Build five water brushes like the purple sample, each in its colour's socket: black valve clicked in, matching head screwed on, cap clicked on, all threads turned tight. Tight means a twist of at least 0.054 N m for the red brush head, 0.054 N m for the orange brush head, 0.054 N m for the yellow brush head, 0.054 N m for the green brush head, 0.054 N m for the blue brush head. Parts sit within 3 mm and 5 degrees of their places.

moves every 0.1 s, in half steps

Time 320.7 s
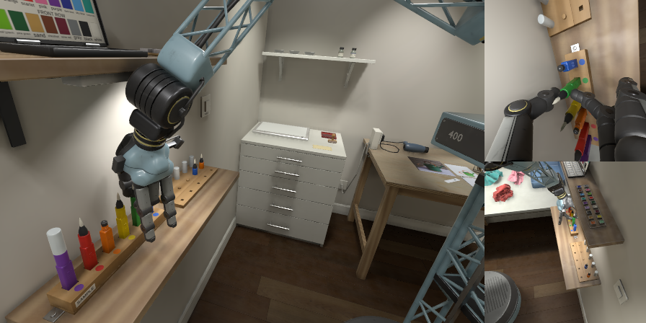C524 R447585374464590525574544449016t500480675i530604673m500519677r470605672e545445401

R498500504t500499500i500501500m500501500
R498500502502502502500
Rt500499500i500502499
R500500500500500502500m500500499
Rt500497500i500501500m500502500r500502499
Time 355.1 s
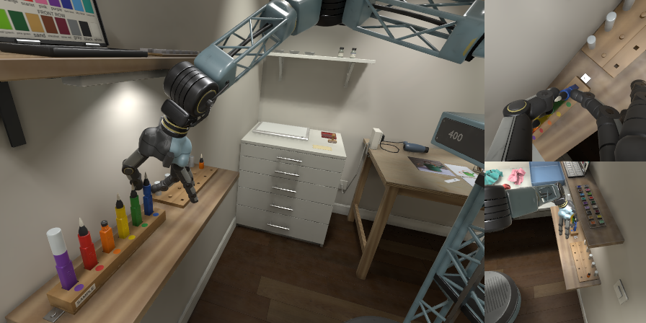C524 R451584386456589513585536537017t500478675i530617663m500519677r470618663e559466442

R498500500478542506500i500492506r500492506
R500500500470560510500i500492505r500492505e506528518
R500500500464572510500i500492505r500492505
R500502498460580512500i500492505r500492505
R498500500460582512500i500492505r500492505
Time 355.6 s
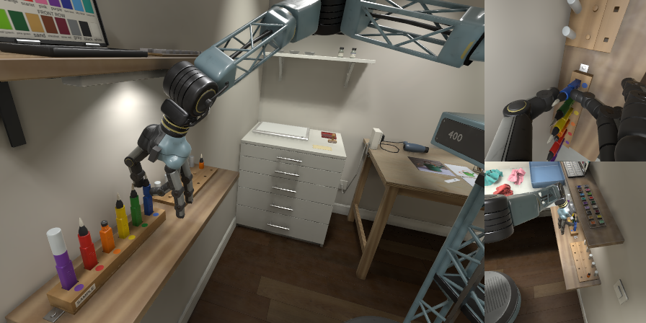C524 R451584386457589512587545479018t500478676i530606671m500519677r470606671e560472446

R498502500462580512500t500510496i500493504r500492504e506542520
R498500500462580512500
R500502500460580512500
R500500500464574512500t500505499i500501500m500493498r500501500
R500500500470564510500t500499500i500502499m500499500r500503499
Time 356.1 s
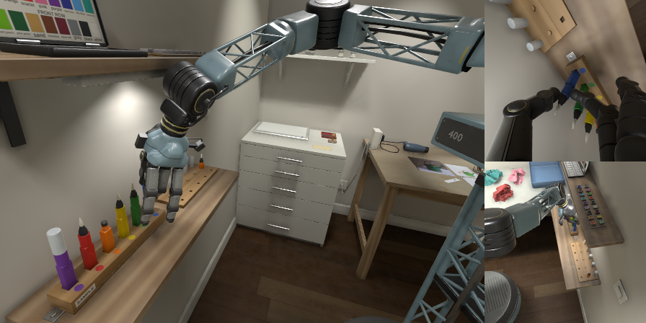C524 R451584386457589512545533417017t500478675i530600675m500519677r470598675e562482450

Rm500501500
R500502498504492500500t500498500
R500500500524452494500t500498500m500501500e498482494
R500500500534428490500t500498500m500502500
R500500500540420488500t500497500m500503500
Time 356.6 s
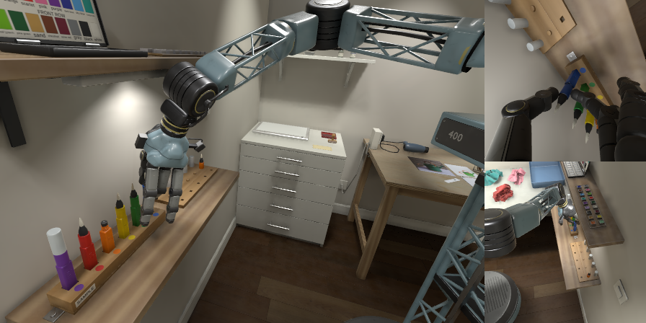C524 R451584386457589512555537425022t500475676i530601674m500521678r470601674e561481450

R500498500540418490500t500497500m500503500
R502498500540418490500t500498500
R500498500540420488500i500511493r500512493e496466484
R500500500540420488500i500515491m500501500r500515490
R500502500538422488500t500502500i500522484m500499500r500522484
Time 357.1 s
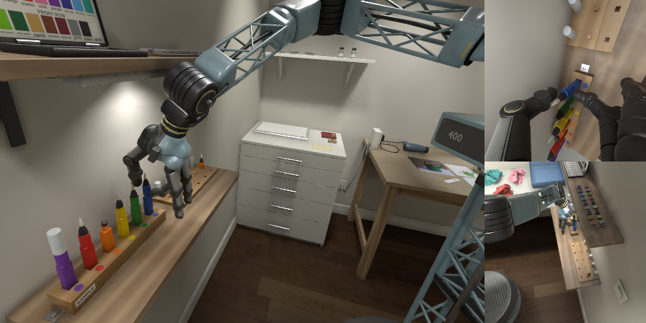C524 R451584386456589513589545495028t500473676i530609669m500524678r470609669e560471445

R500498502532432490500t500505500m500496500
R502498500524452492500
R500500498504492498500t500505500m500496500
R500500498484532504500t500502500m500499500e502516510
R500500502468562510500t500503499i500499501m500495498r500499501
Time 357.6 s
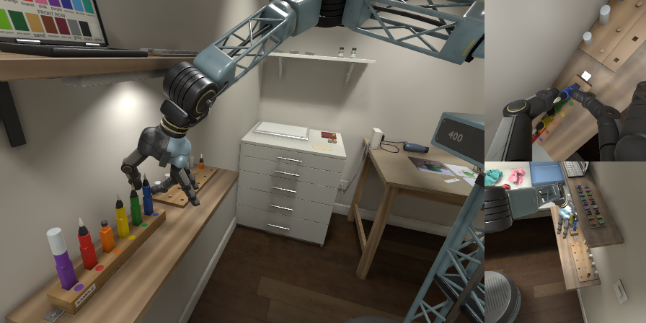C524 R451584386457589512589540522021t500477676i530625657m500521678r470625657e559468443

R500500502462576512500t500506497i500495504m500489496r500495504
R500502498462580512500t500509496i500491507m500485494r500491507e506538520
R500500498462580512500i500492507m500487495r500492507
R500502500460580512500t500509497i500492506m500487496r500492506
R500500500460580512500i500492506r500492506
